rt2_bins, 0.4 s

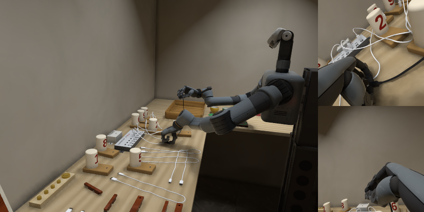R 609 -106 259, 32 87 -37, 83 -7 56, 0, tips 18 41 123, 24 50 125, 6 58 125, -14 43 56. L 625 107 -1, -1 -1 -100, -100 0 1, 0, tips 16 -35 107, 25 -54 109, 6 -44 67, -13 -41 59. Base. Camera 224 1406 607, 33 -91 -26, -94 -34 3

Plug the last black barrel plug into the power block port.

0 128 128 128 128 128 128 255 128 128 128 128 128 128 128 128 128 128 128 128 128 128 155 128 128 128 255 128 128 128 128 128 128 128 128 127 128 128 128 128 128 128
